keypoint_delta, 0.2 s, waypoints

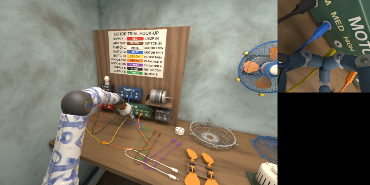R -60 468 838, 27 73 62, 94 -34 0, 1, tips 0 -9 133, 5 3 130, -9 7 133. Base. Camera 547, 1 33 94, 100 -2 0

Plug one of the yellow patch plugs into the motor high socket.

R502500504504498500496502500t500505496i497498498m506495495 B500501500
